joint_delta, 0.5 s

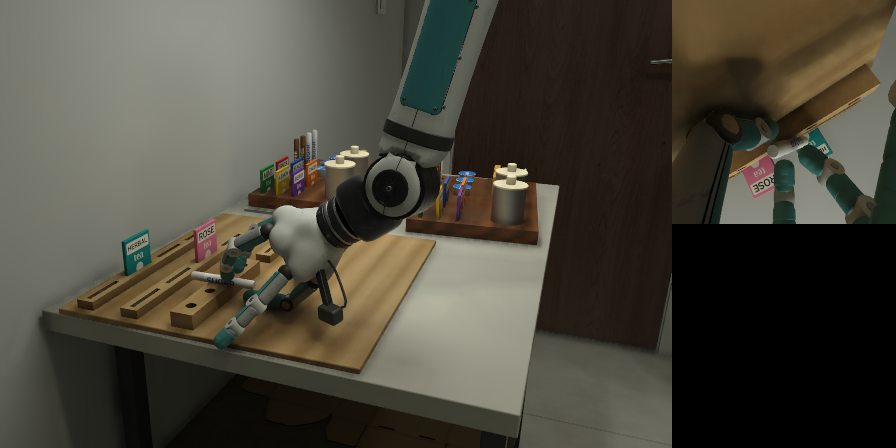R joints -29 55 109 36 -41 -11, 664 225 838, 81 1 -59, 59 1 81, 26, tips 0 -21 147, 112 -36 129, 12 17 146, -12 17 146, -111 -36 131. Torso joints 731. Base. Camera 292 881 1174, 33 -88 -33, -93 -36 1

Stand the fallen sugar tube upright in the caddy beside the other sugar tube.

R506503491489502500498t500503500i500500501m499499500r501499500l498499498 B500500500
